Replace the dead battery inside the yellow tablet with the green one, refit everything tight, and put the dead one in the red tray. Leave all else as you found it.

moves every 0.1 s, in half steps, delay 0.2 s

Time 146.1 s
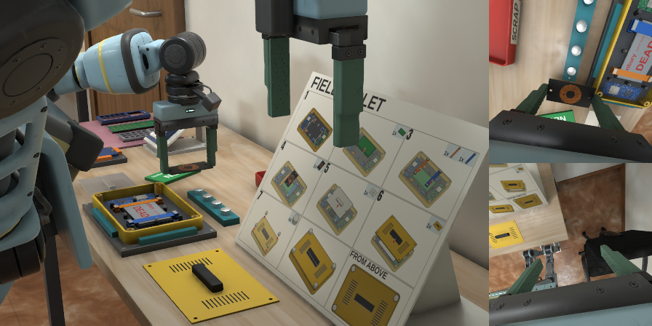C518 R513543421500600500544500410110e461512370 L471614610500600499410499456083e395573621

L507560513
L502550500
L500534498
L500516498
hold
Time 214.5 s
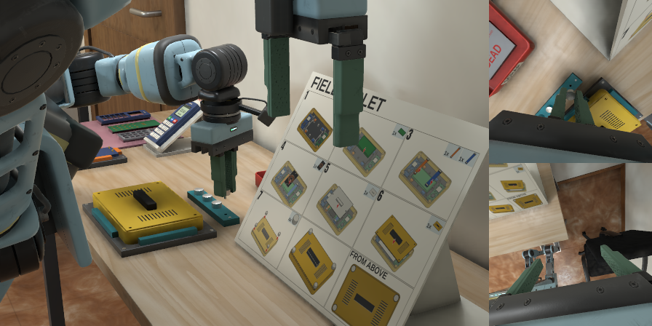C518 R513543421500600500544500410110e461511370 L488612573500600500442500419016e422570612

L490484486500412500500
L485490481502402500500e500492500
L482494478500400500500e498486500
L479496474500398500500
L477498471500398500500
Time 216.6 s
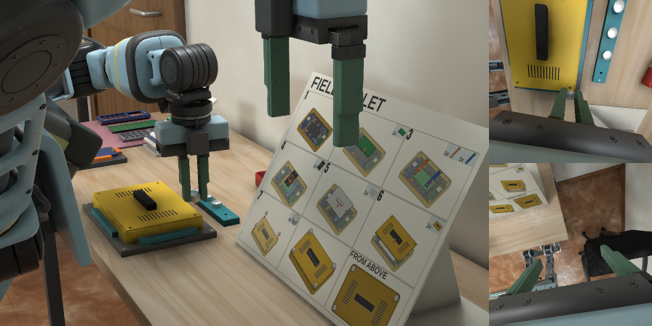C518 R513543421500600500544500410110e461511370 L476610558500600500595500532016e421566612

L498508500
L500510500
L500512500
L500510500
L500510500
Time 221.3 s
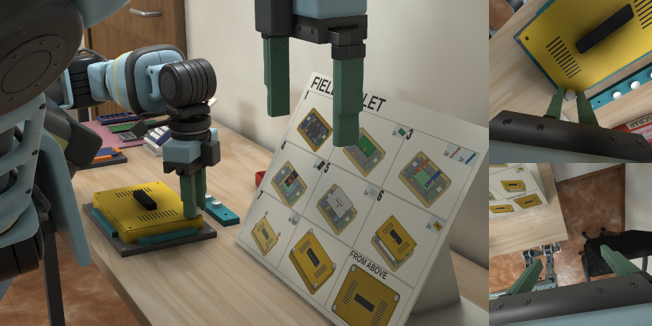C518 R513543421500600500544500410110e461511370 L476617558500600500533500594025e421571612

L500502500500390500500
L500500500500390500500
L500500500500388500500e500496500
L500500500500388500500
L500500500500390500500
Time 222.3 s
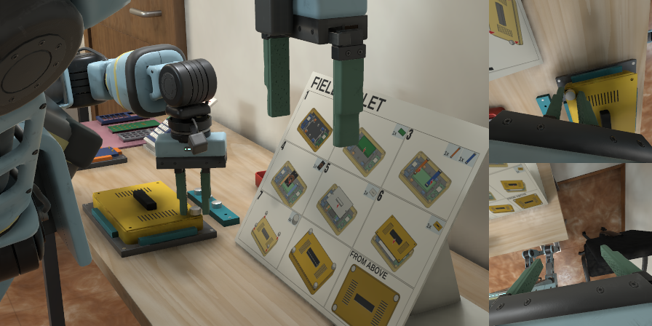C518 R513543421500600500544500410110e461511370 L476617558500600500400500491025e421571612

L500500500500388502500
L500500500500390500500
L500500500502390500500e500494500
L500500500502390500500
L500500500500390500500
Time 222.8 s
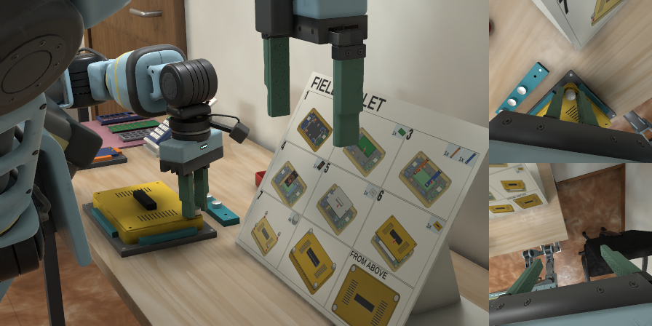C518 R513543421500600500544500410110e461511370 L476617558500600500456500410025e421571612

L500500500500390500500e499498502
L500500500500390500500
L500500500500390500500
L500500500500390500500e498496500
L500500500500390500500
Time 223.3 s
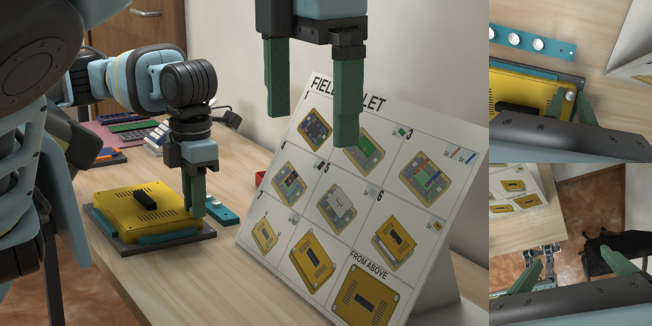C518 R513543421500600500544500410110e461512370 L476617558500600500553500415025e421570612

L500500500500388500500
L500500500500388500500e500496500
L500500500502398500484
L500500500502436500500
L500500500500476500500
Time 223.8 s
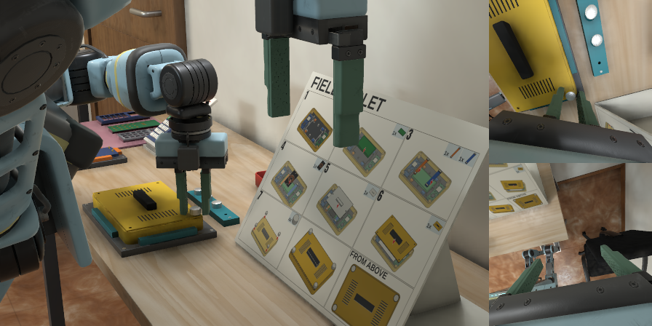C518 R513543421500600500544500410110e461511370 L476617558500600500600500501025e421569612

hold
hold
hold
L500500500500546500500
L500500500500590500500
L500500500498608500500e500498500
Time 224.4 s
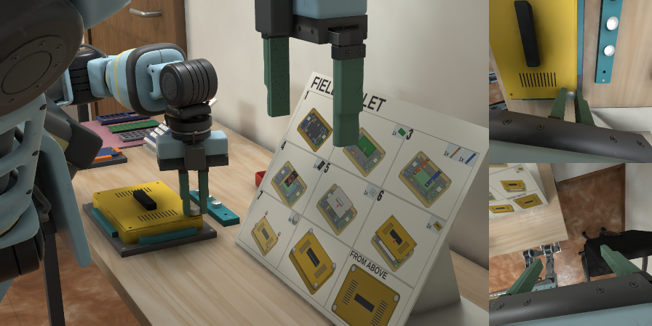C518 R513543421500600500544500410110e461511370 L476617558500600500599500517017e421569612

L500500500498610500500
L500500500498612500500
L500500500500612500500
L500500500500610500500e500498500
L500500500500610500500
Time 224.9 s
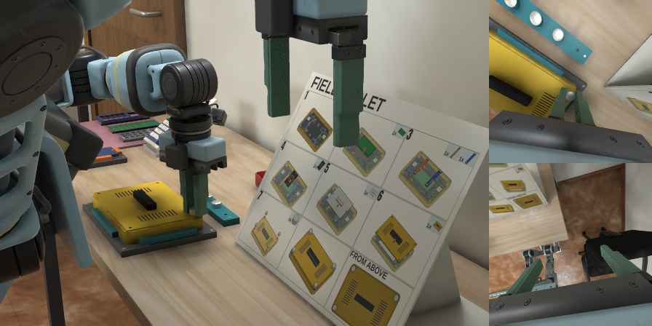C518 R513543421500600500544500410110e461511370 L476617558500600500567500426017e421570612

L498500500500610500500
L498500500498610500500
L498500500498610500500e498498500
L500500500500612500500
L500500500500610500500
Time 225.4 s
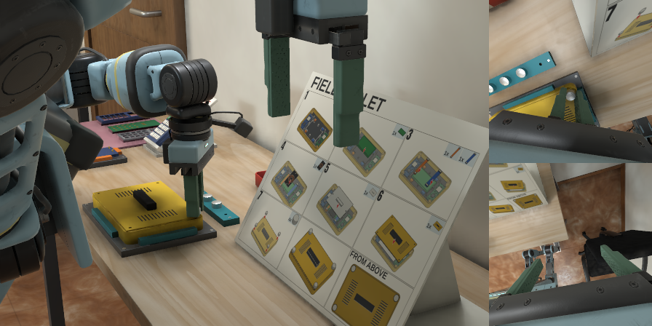C518 R513543421500600500544500410110e461511370 L476617558500600500472500404017e421571612

L500500500500610500500
L500500500500610500500e500498500
L500500502500612500500
L500500502500610500500
L500500502500610500500
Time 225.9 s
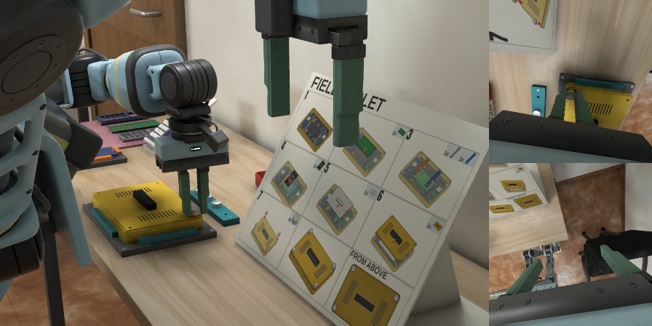C518 R513543421500600500544500410110e461511370 L476617558500600500403500474017e421571612

L500498500500610500500e500496500
L500498500500612500500
L500498500500612500500
L500498500500610500500
L500498500500610500500e500496500
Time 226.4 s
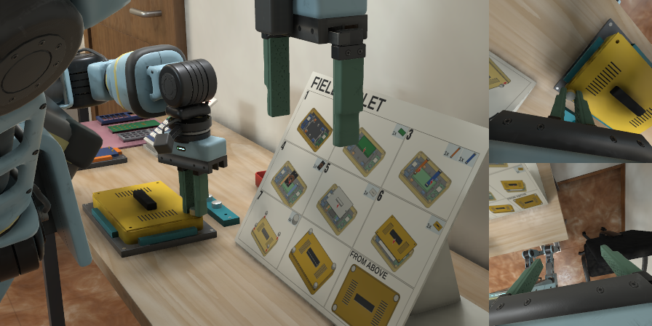C518 R513543421500600500544500410110e461511370 L476617558500600500428500569017e421571612

L500498500500610500500
L500498500500610500500
L500498500500604500510
L500498500500566500508
L500498500500524500500
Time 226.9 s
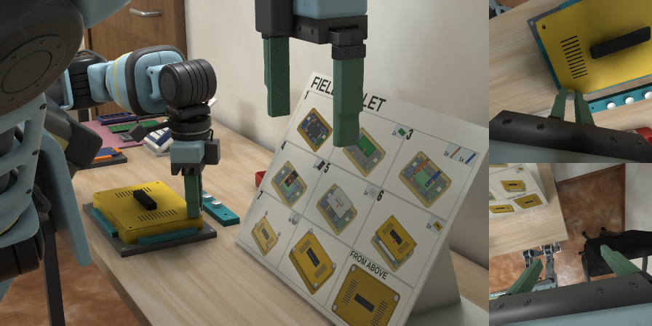C518 R513543421500600500544500410110e461511370 L476617558500600500520500598017e421572612

hold
L500502500500492502500
L500502500500454502500e502492500
L500500498500414500500
L500500500500394500500
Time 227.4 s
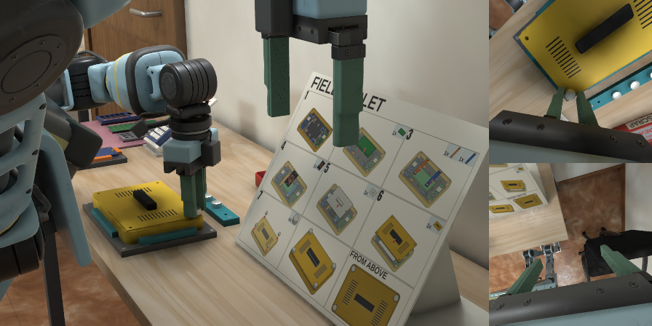C518 R513543421500600500544500410110e461511370 L476617558500600500534500594025e421572612

L500500500500390500500
L500500500502390500500e502494500
L500500500502390500500
L500500500500390500500
L500500500500388500500e498496500
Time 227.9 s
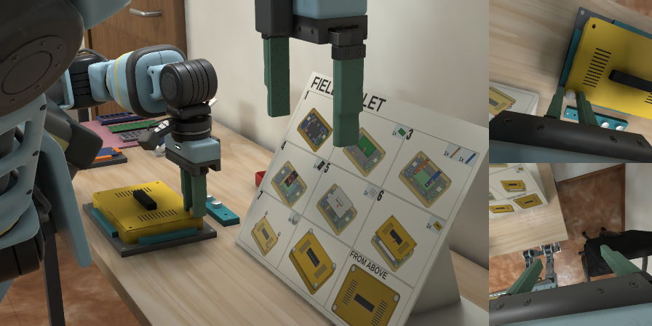C518 R513543421500600500544500410110e461511370 L476617558500600500433500574025e421571612

L500500500500388500500
L500498500502390500500
L500500500500390500500
L500500500500390500500e500496500
L500500500500390500500
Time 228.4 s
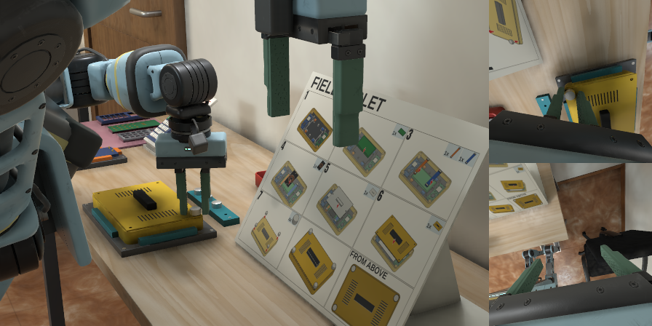C518 R513543421500600500544500410110e461511370 L476616558500600500400500491025e421571612

L500500500502390500500
L500500500500390500500e500496500
L500500500500390500500
L500500500500390500500
L500502500500390500500e500498500
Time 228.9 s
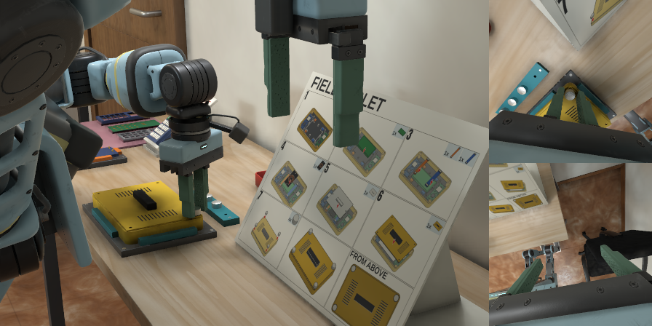C518 R513543421500600500544500410110e461511370 L476616558500600500465500406025e421570612

L500500500500388500500
L500500500500388500500
L500500500500390500500e500496500
L500500500500390500500
L500500500500390500500
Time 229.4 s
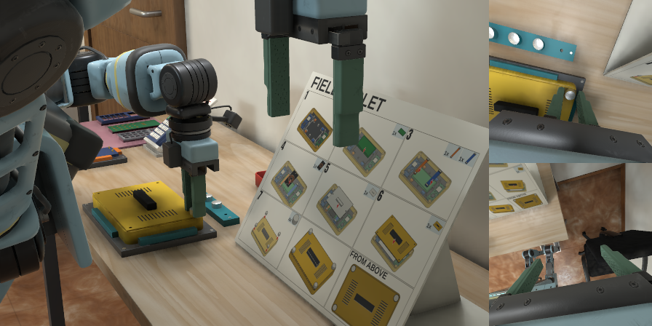C518 R513543421500600500544500410110e461511370 L476617558500600500554500416025e421570612

L500500500500398500500e498496500
L500500500500434500500
hold
hold
L500500500500500500485
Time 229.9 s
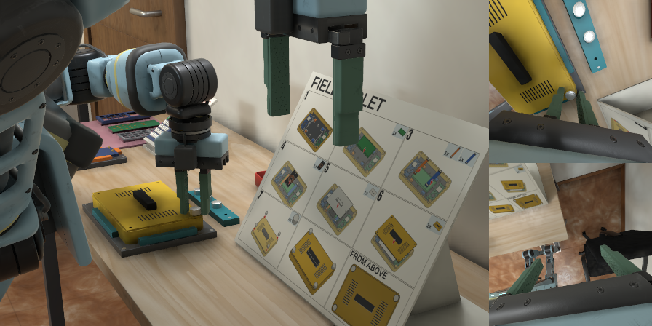C518 R513543421500600500544500410110e461511370 L476617558500600500598500480025e421569612

hold
hold
hold
L500500500500508500500
L500500500500546500500
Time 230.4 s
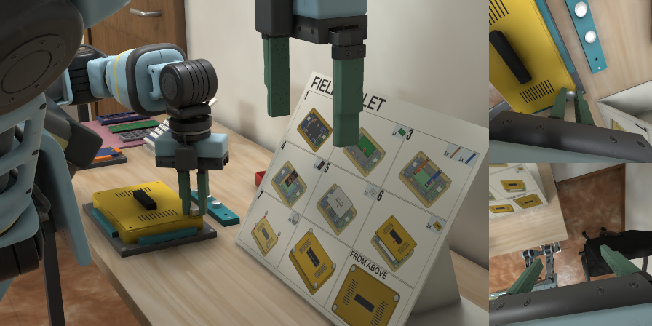C518 R513543421500600500544500410110e461511370 L476617558500600500598500480016e421569612

L500500500500586500500
L500500500500606500500
L500498500500610500500e500498500
L500498500500612500500
L500498500500610500500
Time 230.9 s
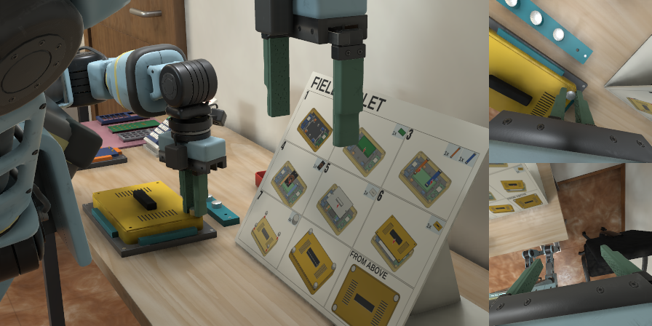C518 R513543421500600500544500410110e461511370 L476617558500600500567500426016e421570612

L500498500500610500500e500500500
L500498500498610500500
L500498500498612500500
L500498500500610500500e502498500
L500498498500610500500
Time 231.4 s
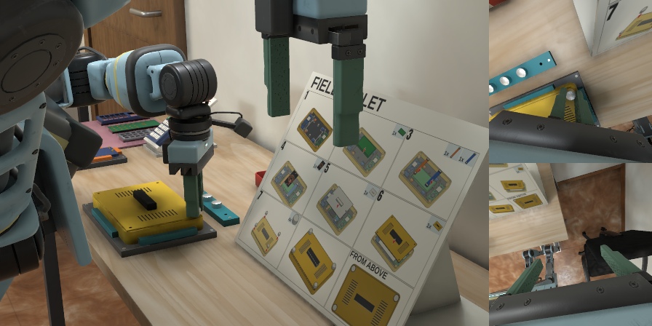C518 R513543421500600500544500410110e461511370 L476617558500600500472500404016e421570612

L500498498500610500500
L500498500500610500500e501498498
L500498500500612500500
L500498500500610500500
L500498500500610500500
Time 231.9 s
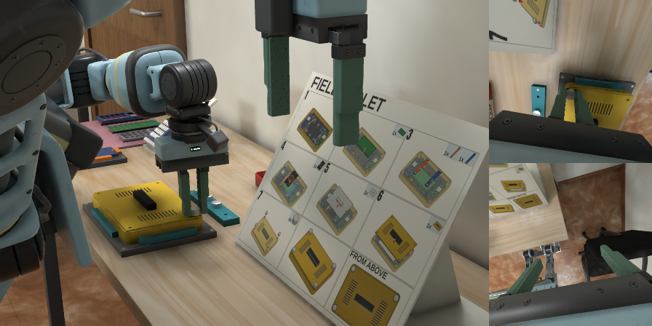C518 R513543421500600500544500410110e461511370 L476617558500600500403500474016e421571612

L500498500500610500500e502496500
L500498500500612500500
L500498500500610502500
L500498500500610502500
L500498500500610500500e498496500
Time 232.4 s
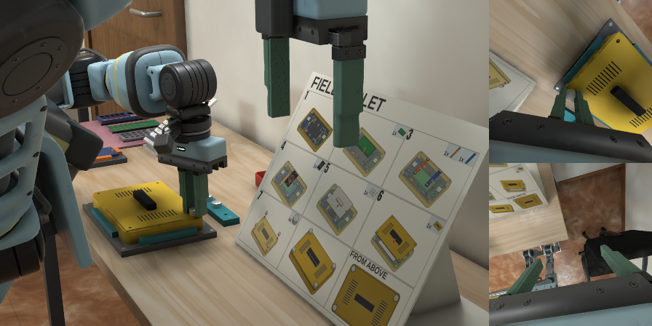C518 R513543421500600500544500410110e461512370 L476617558500600500428500569016e421571612

L500498500500610500500
L500498500498610500500
L500498500498604500510
L500498500500566500508
L498500500500524500500
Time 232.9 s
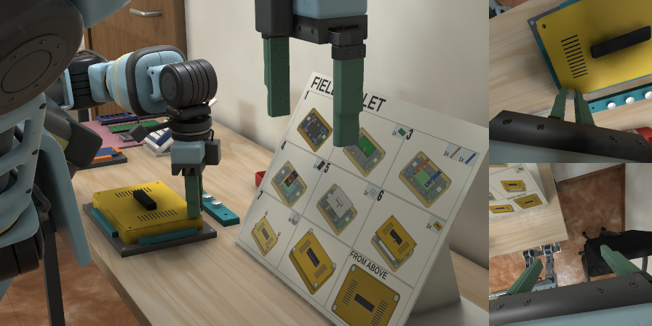C518 R513543421500600500544500410110e461511370 L476617558500600500520500598016e421572612

hold
L500500500
hold
hold
L500500500500454500500e500492500
L500500500500410500500
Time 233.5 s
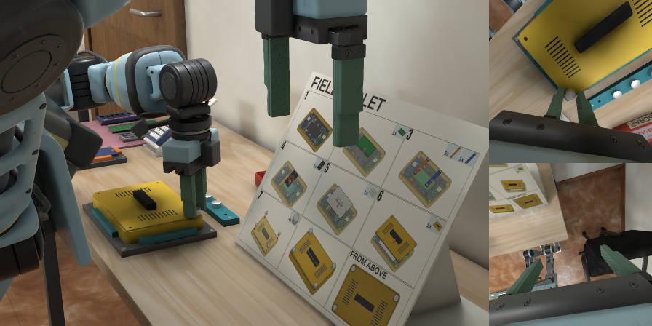C518 R513543421500600500544500410110e461511370 L476616558500600500539500592024e421572612

L500500500500392500500
L500500500500390500500e500496500
L500500500500390500500
L500500500500388500500
L500500500500388500500
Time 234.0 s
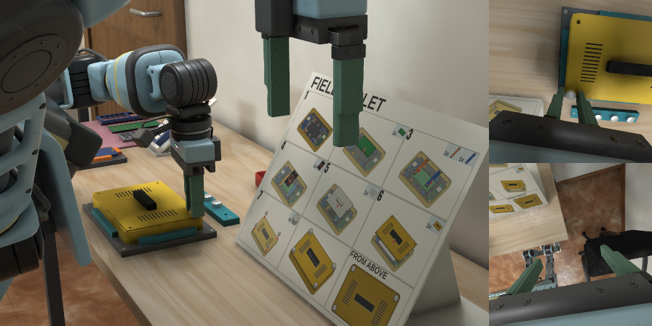C518 R513543421500600500544500410110e461511370 L476616558500600500458500591024e421571612

L500500500502390501500e504496499
L500500500500390502500
L500500500500390500500
L500500500500390500500e498496500
L500500500502390500500
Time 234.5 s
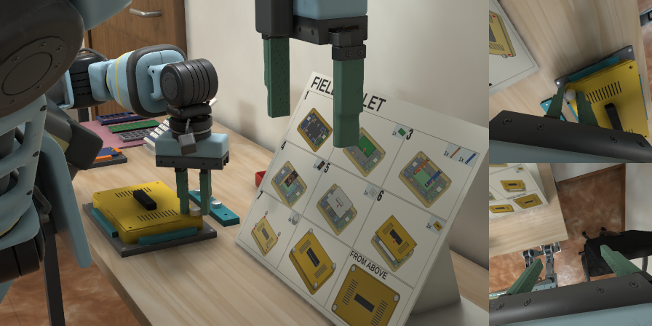C518 R513543421500600500544500410110e461511370 L476616558500600500401500511024e421571612

L500500500502390500500
L500502500500390500500e500498500
L500500500500390500500
L500498500500388500500
L498500500500390500500e500496500
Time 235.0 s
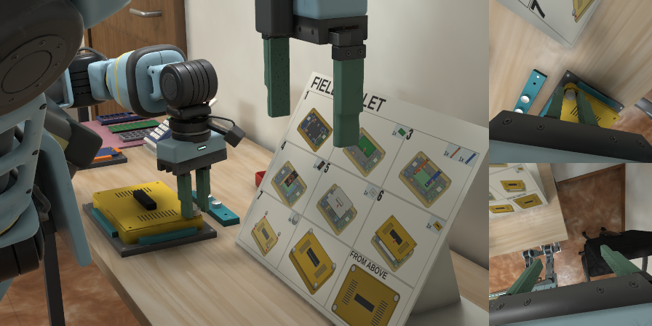C518 R513543421500600500544500410110e461511370 L476617558500600500438500421024e421571612

L500500500500390500500
L500500500500390500500
L500500500500390500500e498496500
L500500500500390500500
L500500500500390500500
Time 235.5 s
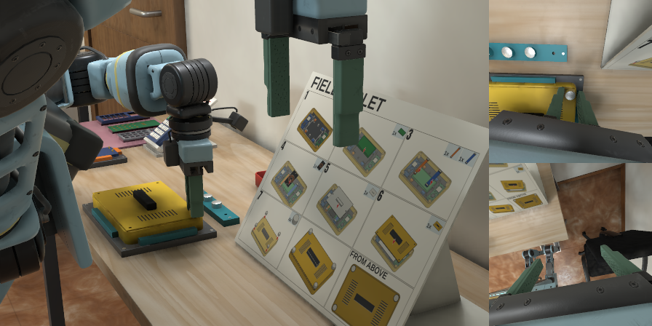C518 R513543421500600500544500410110e461511370 L476616558500600500535500406024e421570612

L500502500500390500500
L500500500502396500500e502494500
L500500500502434500500
L500500500500476500500
hold
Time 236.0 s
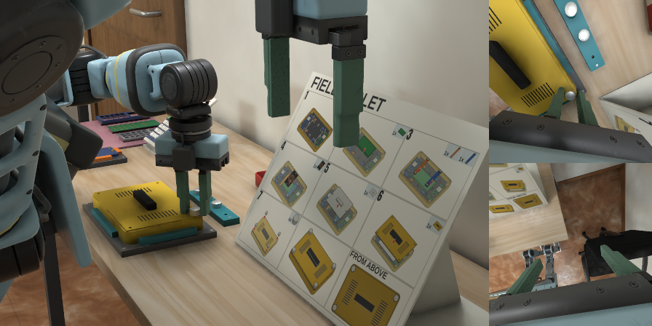C518 R513544421500600500544500410110e461511370 L476617558500600500597500476024e421570612

L500500500500500500485
hold
hold
hold
L500498500500508500500
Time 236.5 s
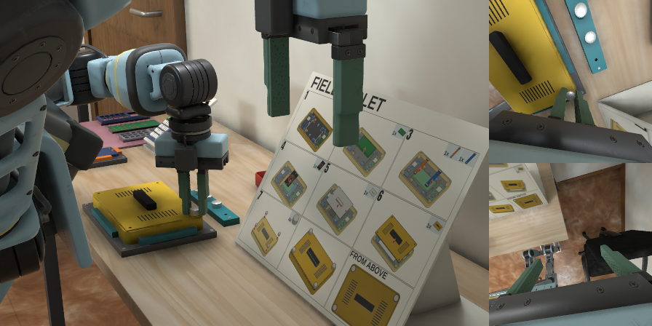C518 R513543421500600500544500410110e461511370 L476617558500600500598500480016e421569612

L500498500500546500500
L500498500498586500500
L500498500498606500500e498498500
L500498500500610500500
L500498500500610500500
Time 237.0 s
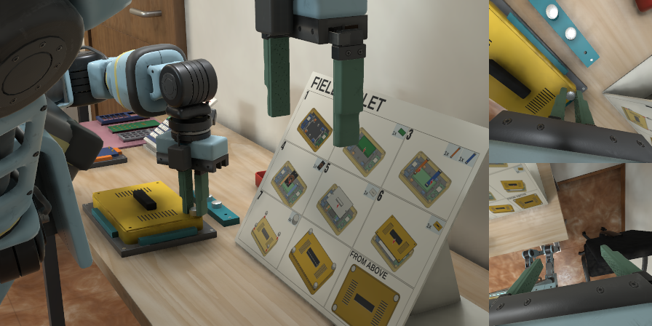C518 R513543421500600500544500410110e461511370 L476617558500600500581500441016e421570612

L500498498500610500500
L500498500500610500500e500498500
L500498500500610500500
L500498500500610500500
L500498500500612500500
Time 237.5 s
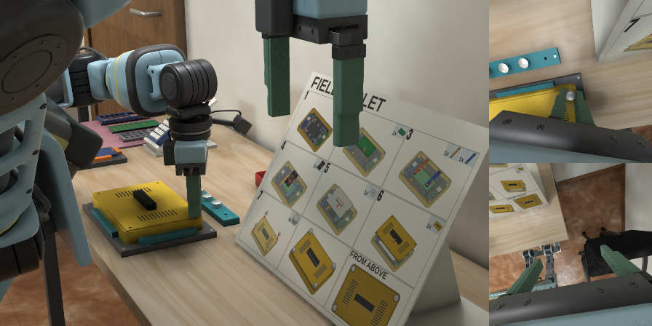C518 R513543421500600500544500410110e461511370 L476617558500600500492500400016e421570612

L500498500500612500500e500496500
L500498500500610500500
L500498500500610500500
L500498500500610502500
L500498500500610502500e502498500
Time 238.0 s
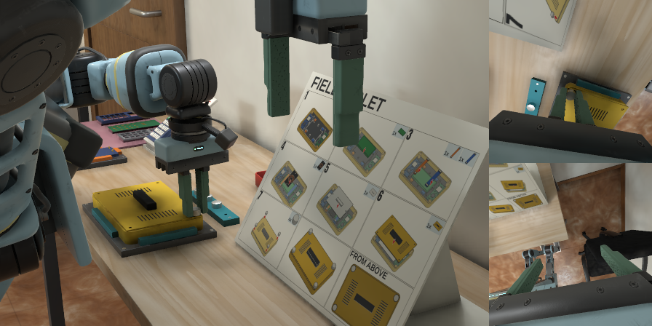C518 R513543421500600500544500410110e461511370 L476617558500600500411500455016e421570612

L500498500500610500500
L500498500500610500500
L500498500498610500500e500498500
L500498500500612500500
L500498500500612500500
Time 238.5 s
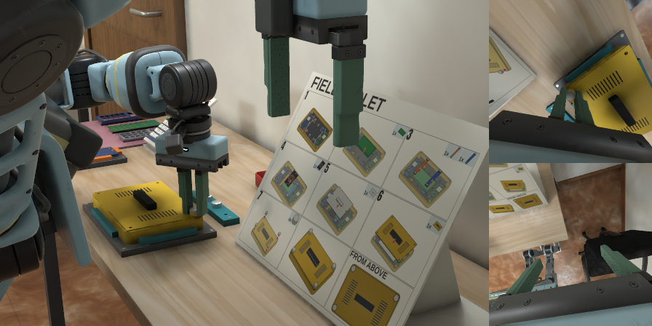C518 R513543421500600500544500410110e461511370 L476617558500600500415500552016e421571612

L500498500500610500500
L500498500500610500500e500496500
L500498500500612500500
L500498500500606502500
L500498500500566500500
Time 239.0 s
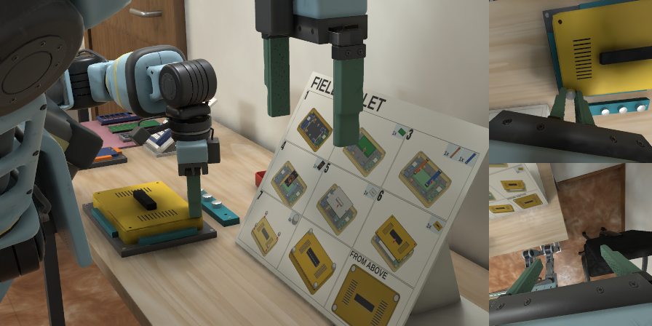C518 R513543421500600500544500410110e461511370 L476617558500600500500500600017e421572612

L500500500500526500500
hold
hold
L500500500500500500511
hold
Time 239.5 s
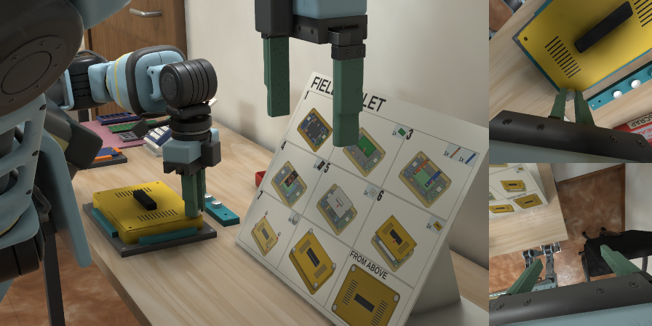C518 R513543421500600500544500410110e461511370 L476617558500600500539500592017e421572612

hold
hold
L500498500500498500500
L499486502500484500500
L499474506500464500500
L501472514500432500500e493480504
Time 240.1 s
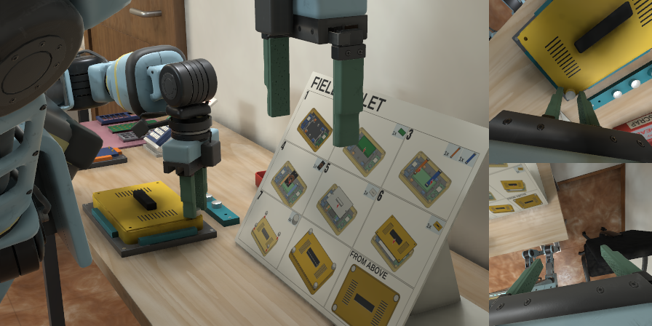C518 R513543421500600500544500410110e461511370 L476616558500600500539500592028e421572612

L504478524500406500500e487482507
L505484536500394500500e483488508
L502490545500392500500e480492509
L503494549500390500500e478492509
L504498550500390500500e478496509
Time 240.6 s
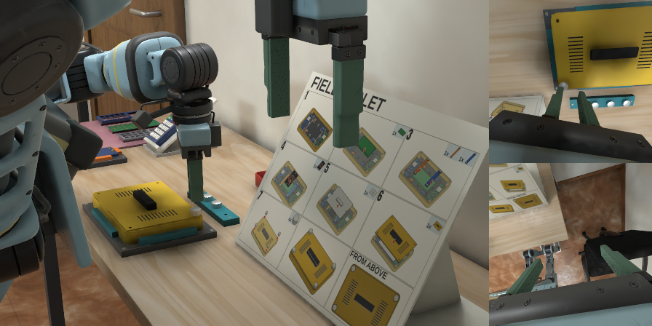C518 R513544421500600500544500410110e461511370 L477611563500600500474500596028e419568613

L504500550502392500500e478498509
L503500549502392501500e478496509
L503502549500390500500e483500506
L505502548500392500500e483498506
L505506548500392500500e483500506
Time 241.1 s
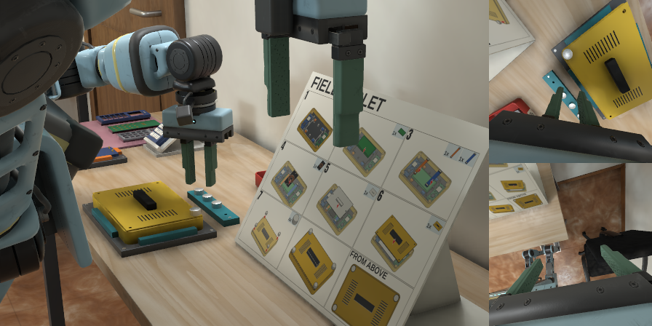C518 R513543421500600500544500410110e461511370 L478610577500600500404500528028e412567616

L505508546502392500500e483502506
L503514538502390500500e485506506
L501520529502396500500e492506502
L499526515500426500500e496508501
L501528506500460500500
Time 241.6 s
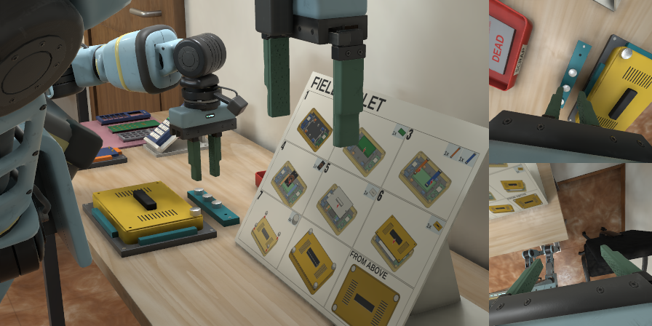C518 R513543421500600500544500410110e461511370 L479612589500600500425500433028e408567618

L500522502500484500500
hold
L500500500500500500500
hold
L500502500
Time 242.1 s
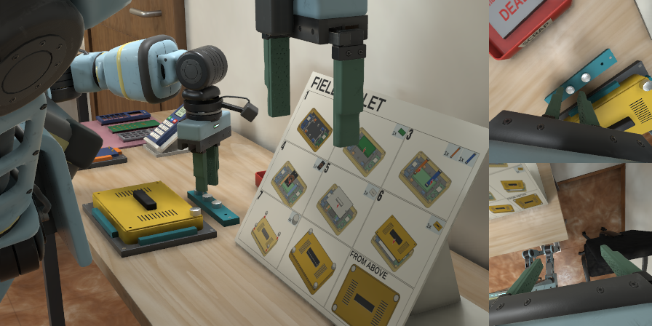C518 R513543421500600500544500410110e461511370 L479617591500600500455500411028e407569618

L500508500
L499516502
L499520502
L500522500
L500518500
L500512500
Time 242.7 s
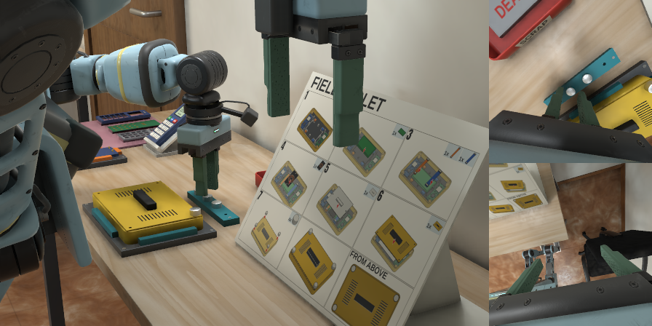C518 R513543421500600500544500410110e461511370 L479620591500600500455500411028e407571618

L500506500
hold
hold
L500500500500500500482
hold
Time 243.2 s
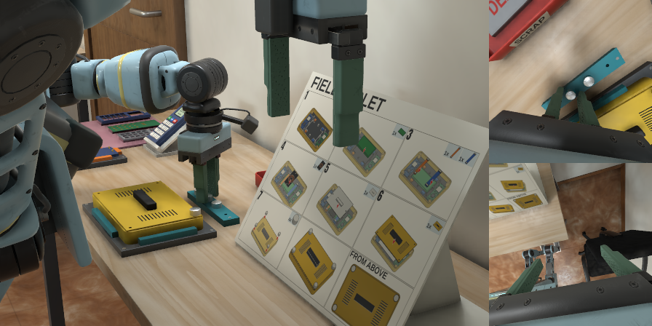C518 R513543421500600500544500410110e461511370 L479623591500600500455500411028e407572618

hold
hold
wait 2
L500490500
L500474500
L500450500
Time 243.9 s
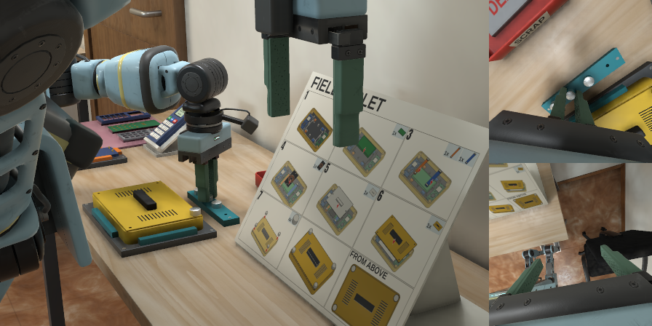C518 R513543421500600500544500410110e461511370 L479623591500600500455500411016e407572618

L500434500500496500500
L494440499500478500500
L484458500500458500500e490476502
L464474496500430500500e473480507
L445484495500406500500
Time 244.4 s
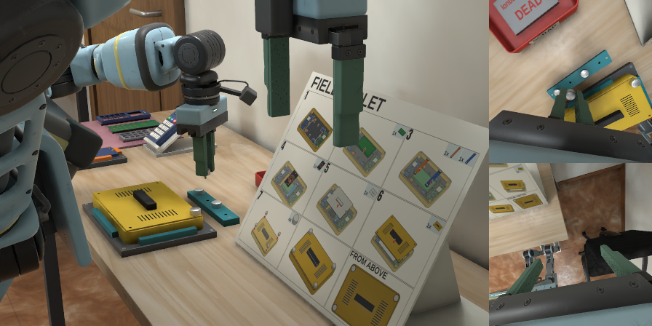C518 R513543421500600500544500410110e461511370 L478609591500600500465500406016e407567618

L433492494500396500500
L427498495500394500500
L424500493500394502500
L424500493500394502500e430494509
L426500493500392500500
